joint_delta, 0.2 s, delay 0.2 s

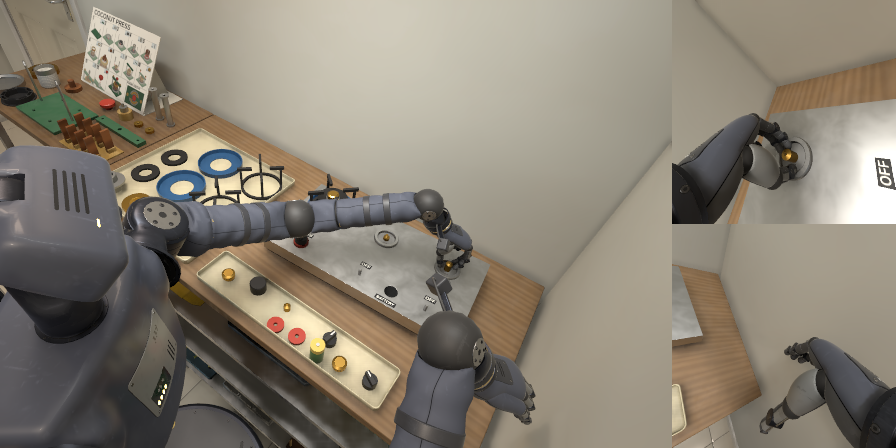R joints 85 18 -57 90 50 -103 55, 608 -59 273, 0 0 -100, 100 0 0, 96, tips 15 -12 123, 21 106 124, 4 106 125, -13 107 122, -28 104 102. L joints 61 32 -33 58 42 -70 7, 733 358 82, 0 0 -100, -100 -1 0, 24, tips 15 -27 125, 23 -67 125, 6 -66 125, -10 -40 65, -21 -39 59. Torso joints 663. Base. Camera 323 -285 871, 10 70 -71, 99 -6 9

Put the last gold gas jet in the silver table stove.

L531500503506505463496499t500500500i500500500m500500500r500500500l500500499 B500500500
